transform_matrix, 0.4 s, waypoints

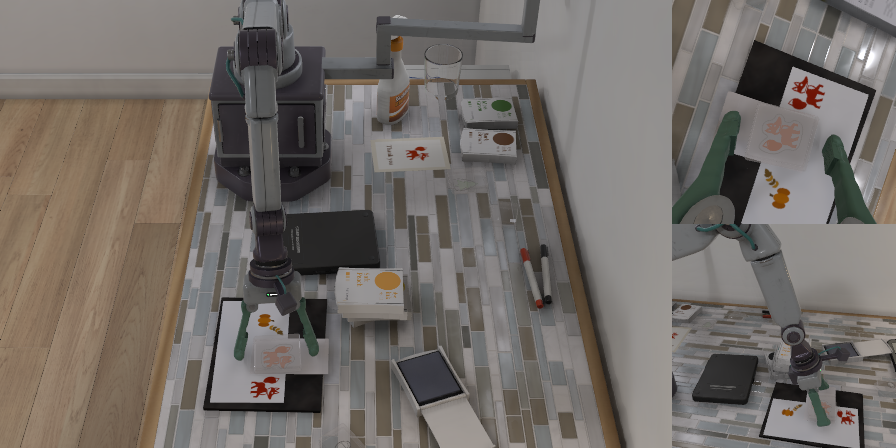R 501 36 31, 34 3 -94, 8 -100 0, 100. Camera 1559 163 1229, -75 -2 -66, -2 100 -1
matrix: 0.935 0.081 0.345 0.501 0.075 -0.997 0.031 0.036 0.346 -0.003 -0.938 0.031; gripper: 0.100

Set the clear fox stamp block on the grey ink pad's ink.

gripper: 0.061
